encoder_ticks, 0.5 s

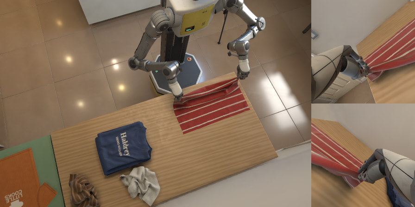R joints 2 34 -20 141 7 -87 37, 495 -276 945, 18 -1 -98, 98 3 18, 0, tips 17 40 135, 25 54 135, 6 56 136, -11 51 132. L joints 18 49 -44 139 8 -82 59, 521 203 945, 18 -1 -98, -97 14 -18, 0, tips 17 -42 135, 28 -53 135, 6 -57 136, -11 -51 131. Torso joints 772. Base. Camera 961 -651 2459, -30 13 -94, 39 92 0
2069,2435,1822,3657,2133,1059,2464,0,17,40,135,25,54,135,6,56,136,-11,51,132,2257,2603,1546,3625,2137,1115,2714,0,17,-42,135,28,-53,135,6,-57,136,-11,-51,131,772,0,0,2048

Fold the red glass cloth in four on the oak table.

2058,2433,1818,3658,2126,1066,2463,0,20,65,125,21,41,130,6,47,133,-11,51,132,2250,2602,1543,3627,2132,1115,2714,0,20,-65,125,22,-41,130,6,-48,131,-11,-51,131,772,0,0,2048
